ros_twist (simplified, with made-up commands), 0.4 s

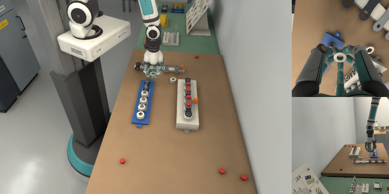R 351 143 931, 0 1 -100, 100 2 0, 30, tips 0 -23 146, 20 -7 146, 13 17 146, -14 19 146, -22 -8 147. Base. Camera 805 -648 1620, -39 61 -69, 85 53 0

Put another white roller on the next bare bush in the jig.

twist: {linear: {x: -0.004, y: -0.149, z: -0.007}, angular: {x: 0.01, y: 0.02, z: -0.04}}
gripper: {position: 0.015}
thumb: {thumb_x: 0.000, thumb_y: 0.000, thumb_z: 0.000}
index: {index_x: 0.000, index_y: 0.000, index_z: 0.000}
middle: {middle_x: 0.000, middle_y: 0.000, middle_z: 0.000}
ring: {ring_x: 0.000, ring_y: 0.000, ring_z: 0.000}
little: {little_x: 0.000, little_y: 0.000, little_z: 0.000}
cmd_vel: {linear: {x: 0.000, y: 0.000}, angular: {z: 0.000}}
